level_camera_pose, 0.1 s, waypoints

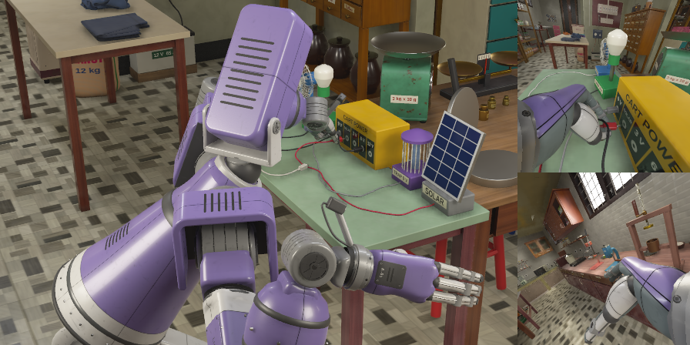R 254 699 1073, 61 49 63, 76 -12 -64, 96, tips 15 -12 123, 21 106 124, 4 106 125, -13 107 122. L 190 980 2215, 54 79 30, 49 0 -87, 1, tips 14 -34 124, 18 -56 125, 6 -45 62, -10 -43 56. Base. Camera 1030, -1 44 90, 100 3 0
R564675518561549563576488436096t500500500i500500500m500500500r500500500 L547745804554579530549500413001t500500500i500500500m500500500r500500500 B500500500

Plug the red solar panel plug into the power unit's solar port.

L549745804547581535560500420000t503485495i501516493
